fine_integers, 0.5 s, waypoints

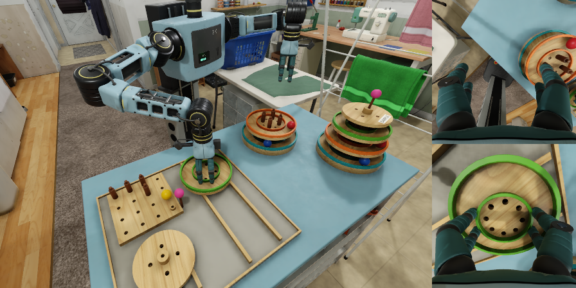R 392 -379 45, 1 0 -100, -65 76 0, 84, tips 18 -49 131, 19 51 131, -19 51 131, -19 -50 132. L 425 136 223, 0 0 -100, 41 -91 0, 112, tips 19 66 131, 19 -66 131, -19 -66 131, -19 66 131. Base. Camera 728 -740 555, -48 61 -63, 80 60 -3
39194,-37927,4494,-10836,29420,6,8422,1849,-4918,13078,1857,5123,13118,-1857,5053,13127,-1857,-4992,13152,42519,13594,22349,-30711,-6534,-3,11170,1860,6610,13104,1857,-6610,13103,-1857,-6610,13103,-1857,6614,13101,0,0,0

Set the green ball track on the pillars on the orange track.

39524,-36542,8755,-10701,29474,16,6796,1827,-795,12386,1857,-882,11493,-1857,-960,11402,-1857,822,11531,42560,13553,22337,-30711,-6534,-4,11170,1860,6611,13104,1857,-6610,13103,-1857,-6610,13103,-1857,6615,13101,0,1,0
